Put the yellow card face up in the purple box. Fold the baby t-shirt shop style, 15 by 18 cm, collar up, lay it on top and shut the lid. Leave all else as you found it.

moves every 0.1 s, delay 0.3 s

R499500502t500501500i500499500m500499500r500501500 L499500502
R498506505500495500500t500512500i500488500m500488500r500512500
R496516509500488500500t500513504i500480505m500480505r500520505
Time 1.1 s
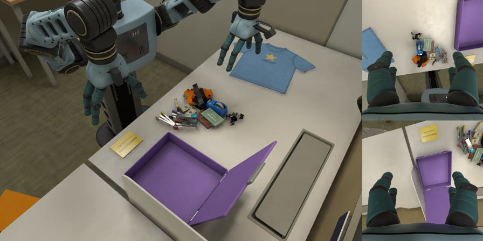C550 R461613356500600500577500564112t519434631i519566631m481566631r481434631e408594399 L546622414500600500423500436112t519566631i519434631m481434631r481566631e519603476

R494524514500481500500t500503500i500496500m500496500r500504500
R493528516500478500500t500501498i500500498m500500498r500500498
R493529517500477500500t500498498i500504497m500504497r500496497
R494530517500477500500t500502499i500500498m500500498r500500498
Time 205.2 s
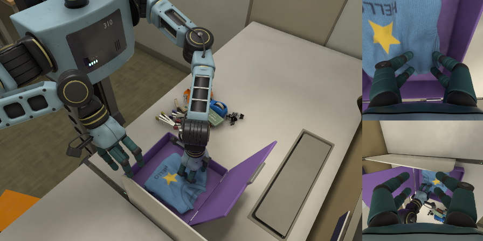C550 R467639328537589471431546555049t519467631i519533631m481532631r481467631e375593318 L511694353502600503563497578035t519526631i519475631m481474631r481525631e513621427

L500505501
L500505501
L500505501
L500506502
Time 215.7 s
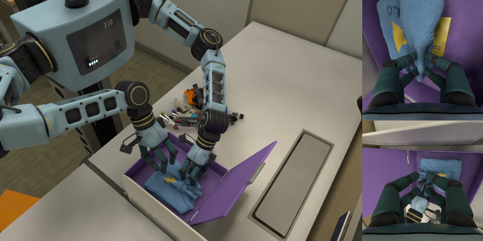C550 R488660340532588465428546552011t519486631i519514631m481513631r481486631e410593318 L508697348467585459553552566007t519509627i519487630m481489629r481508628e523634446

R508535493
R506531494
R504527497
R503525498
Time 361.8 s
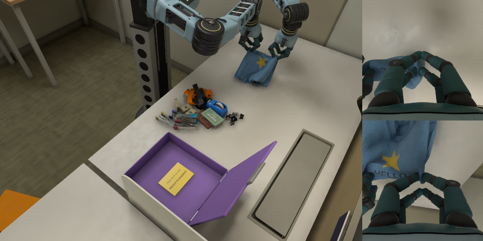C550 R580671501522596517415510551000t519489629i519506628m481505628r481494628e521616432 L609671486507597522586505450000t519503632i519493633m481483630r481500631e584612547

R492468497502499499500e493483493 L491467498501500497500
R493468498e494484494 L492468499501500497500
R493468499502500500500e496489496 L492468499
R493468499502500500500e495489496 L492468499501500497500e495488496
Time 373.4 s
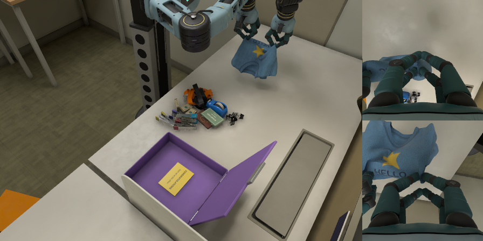C550 R569652490521596517414510549000t519489629i519506628m481505628r481494628e510606423 L599652475515597521587498450000t519503632i519493633m481483630r481500631e578600540

R501524504498501501500 L501524504499500502500
R509520519 L509519519501500504500
R515516532 L516515532501500504500
R518514539 L519514539
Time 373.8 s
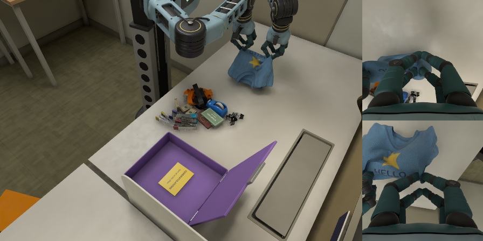C550 R567662486519597514413510549000t519489629i519506628m481505628r481494628e507610421 L597662471514598517587496450000t519503632i519493633m481483630r481500631e576605537

R518515539 L519515540
R516517538 L517517538
R515521535 L516521535
R514524532e524509527 L515524532
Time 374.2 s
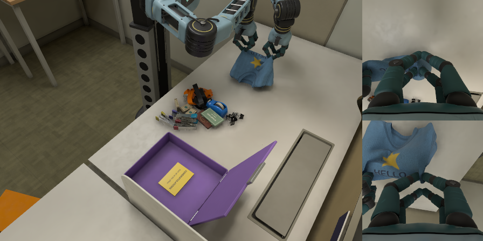C550 R572668496518597513414510550000t519489629i519506628m481505628r481494628e515613427 L602667481511598518587499450000t519503632i519493633m481483630r481500631e583607545

R513528529 L513528530501500501500
R512530526 L512530527
R510534523 L510533523
R508535519 L508535519
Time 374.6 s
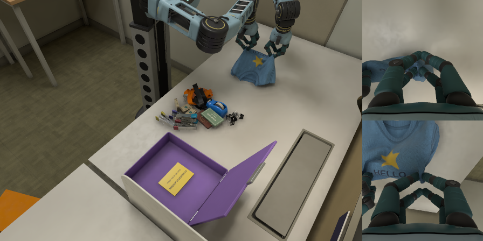C550 R578675507518598513414510550000t519489629i519506628m481505628r481494628e525617436 L608675492511598518587499450000t519503632i519493633m481483630r481500631e590610557

R506535514 L506534515501500501500
R504532510 L505531511502500503500
R502525506 L503525506
R501517504 L501517504
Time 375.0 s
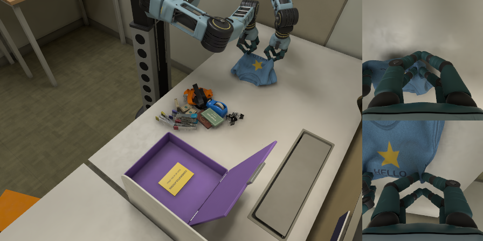C550 R582687515518598512414510550000t519489629i519506628m481505628r481494628e530622444 L612687500510598518587501450000t519503632i519493633m481483630r481500631e592615563

R500509502 L500509502
L499503501
hold
hold
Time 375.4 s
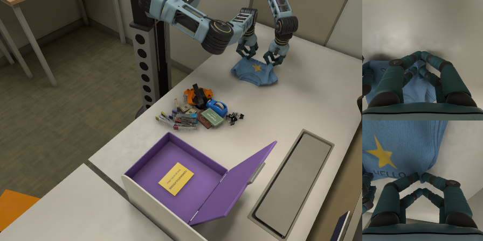C550 R583695517518597513414510550000t519489629i519506628m481505628r481494628e531626448 L613695502507598520587504450000t519503632i519493633m481483630r481500631e591619563

hold
hold
R499499499
L499499500
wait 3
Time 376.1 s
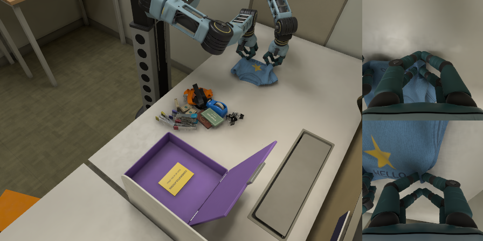C550 R583696517519597513414510550000t519489629i519506628m481505628r481494628e531627448 L613696502507598520587504450000t519503632i519493633m481483630r481500631e591620563

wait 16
Rt500512495i500485492m500485492r500515492 Lt500483490i500527483m500524489r500478485
Rt500505498i500495497m500495497r500505497 Lt500494495i500514491m500515494r500492493
Rt500494501i500509502m500510502r500491502 Lt500511498i500495497m500502499r500512499
Rt500489502i500516503m500516503r500484503 Lt500518500i500485499m500495501r500521501
Rt500488502i500517503m500515503r500485503 Lt500516500m500492501r500522500
Rt500493501i500510502 Lr500515501
Lt500504500m500497501r500506500
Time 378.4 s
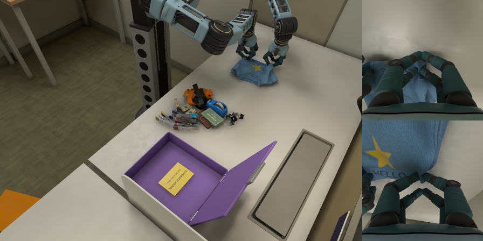C550 R583696517519597513414510550002t519489629i519507628m481507628r481493628e531627448 L613696502507598520587504450000t519506631i519493631m481485630r481503630e591620563

hold
hold
hold
hold
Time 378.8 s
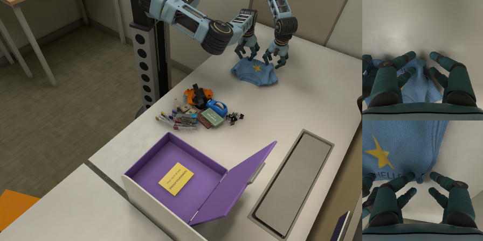C550 R583696517519597513414510550028t519478631i519522631m481521631r481478631e531627448 L613696502507598520587504450027t519522631i519478631m481478631r481522631e591620563

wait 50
R499490500 L499490500
R499481499 L499481500
R499474499500499499500 L499474500
R497473498 L498474500500501500500t500495500i500506500m500506500r500495500
R492479491501499499500 L493481496499507501500
R486486483501499499500 L489490491499514502500t500495500m500506500
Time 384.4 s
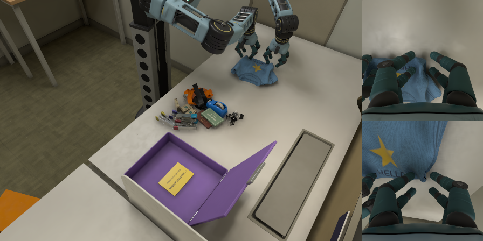C550 R583692517519597513414510550028t519478631i519522631m481522631r481478631e531626447 L613692502507598520587504450028t519522631i519478631m481478631r481522631e592619563

R482491476501499498500 L485497488499518503500t500499500i500502500m500502500r500499500
R481493473502499498500 L483499486499520503500t500495498i500508497m500509497r500492498
R480494473 L483500486498521503500t500498500i500501500m500501500r500497500
R480494474502499499500 L483500487498521503500t500495498i500509497m500509497r500492497
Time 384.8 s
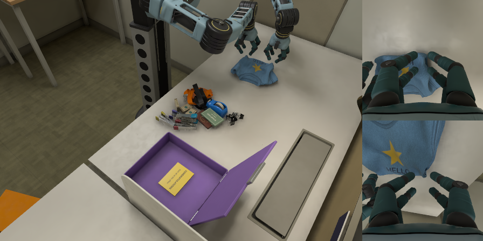C550 R580685513520597514413511549028t519478631i519522631m481522631r481478631e529623443 L611686500508598518581504442017t519517631i519483631m481484631r481518631e593615564

R480494474501499498500 L484500487498521503500t500502501i500499501m500498501r500501501
R481494474501499498500 L483500487498521503500t500501501i500497501m500497501
R481494474501499498500e472491477 L483500487498521503500
R481494474502499499500 L483500487499521503500i500497501
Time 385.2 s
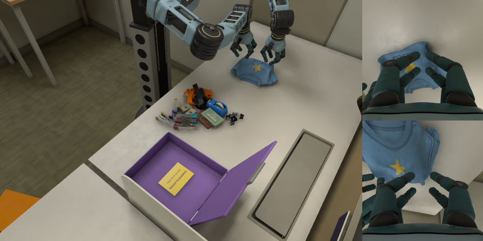C550 R574683504522596516413512548028t519478631i519522631m481522631r481478631e521621433 L605686495508599515564506424008t519513630i519489630m481489630r481512629e592615562

R480494474502499499500 L484500488499521502500
R480494474501499499500 L483500487498521502500
R481493474501499498500 L484500488498521503500
R481493475501499498500 L484500487498521503500
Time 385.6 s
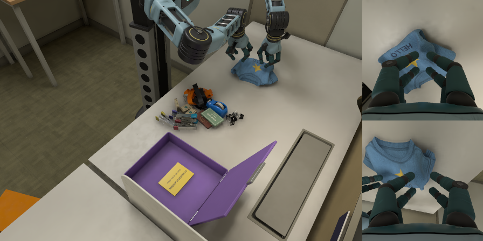C550 R567681495525595519413513547028t519478631i519522631m481522631r481478631e510619425 L600686490508599511543506410014t519515631i519485631m481486631r481515631e591616560

R481494475501499498500 L484500487498521503500
R480494474502499499500 L483500487498521503500
R480494474502499499500 L484499488499521503500
R481494474501499498500 L484499488499521503500
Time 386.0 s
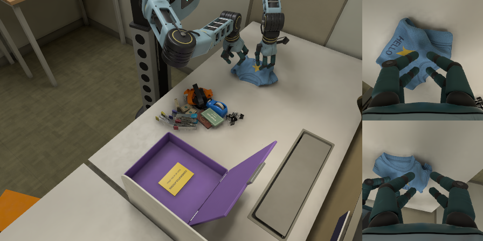C550 R561679486527594520413515547028t519478631i519522631m481522631r481478631e498617418 L594687486507599507519506402014t519515631i519485631m481485631r481515631e590616557

R481494475501499498500 L484500488498521503500
R481494475501499498500 L484500487498521503500
R481493475502499498500 L484500487498521503500
R481493474 L484499488498521503500
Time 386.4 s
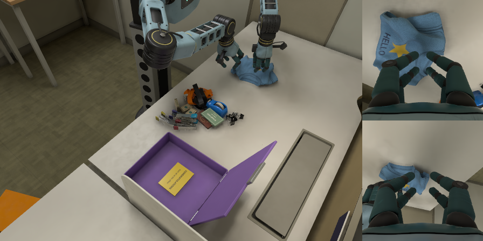C550 R554677476529593523413516546028t519478631i519522631m481522631r481478631e483615414 L589687481505600504494505400014t519515631i519485631m481485631r481515631e588616554

R481493474501499499500 L484500488498520503500
R482494476501499499500 L485500489498519503500
R487496484501499499500 L489500492499514502500
hold
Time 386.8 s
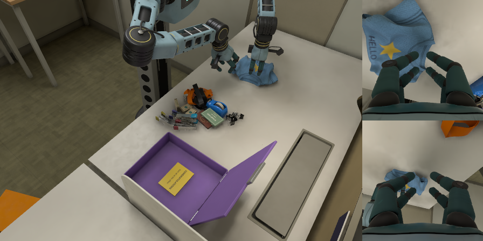C550 R548675467531592525412517545028t519478631i519522631m481522631r481478631e468612414 L583687476502600501469502405014t519515631i519485631m481485631r481515631e586617551

hold
hold
hold
L499499501
